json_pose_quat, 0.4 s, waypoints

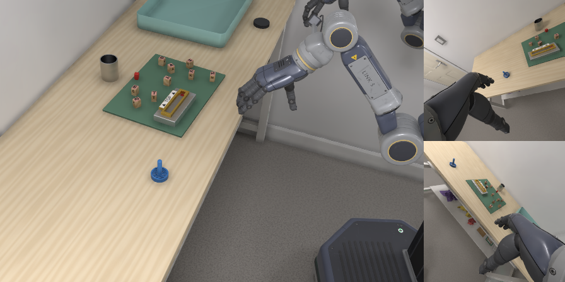R 366 -331 235, 0 0 -100, 100 0 0, 96, tips 15 -12 123, 21 106 124, 4 106 125, -13 107 122, -28 104 102. L 584 119 272, 0 0 -100, -100 0 0, 96, tips 15 12 123, 21 -106 124, 4 -106 125, -13 -107 122, -28 -104 102. Base. Camera 757 1021 985, -4 -73 -68, -100 0 7
{"right": {"position": [0.366, -0.331, 0.235], "rotation": [0.001, -0.707, -0.707, 0.000], "gripper": 0.096, "thumb": [0.015, -0.012, 0.123], "index": [0.021, 0.106, 0.124], "middle": [0.004, 0.106, 0.125], "ring": [-0.013, 0.107, 0.122], "little": [-0.028, 0.104, 0.102]}, "left": {"position": [0.584, 0.119, 0.272], "rotation": [0.000, -0.707, 0.707, 0.001], "gripper": 0.096, "thumb": [0.015, 0.012, 0.123], "index": [0.021, -0.106, 0.124], "middle": [0.004, -0.106, 0.125], "ring": [-0.013, -0.107, 0.122], "little": [-0.028, -0.104, 0.102]}, "base": [0.000, 0.000, 0.000]}

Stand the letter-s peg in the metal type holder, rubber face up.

{"right": {"position": [0.365, -0.331, 0.236]}, "left": {"position": [0.582, 0.119, 0.273]}, "base": [0.007, -0.002, 0.014]}
